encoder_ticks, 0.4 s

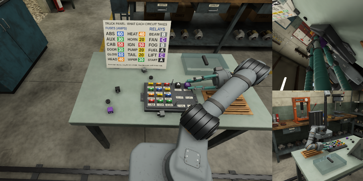R joints 20 31 67 69 -16 143 -118, 500 -126 66, -1 97 -24, 0 -24 -97, 38. Torso joints 621. Base. Head 2 54. Camera 14 171 646, 59 2 -81, 3 -100 0
2271,2403,2806,2835,1866,3679,701,38,621,0,0,2048,2068,2659

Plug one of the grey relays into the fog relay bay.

2126,2532,2689,2855,1873,3653,845,46,622,0,0,2048,2066,2658
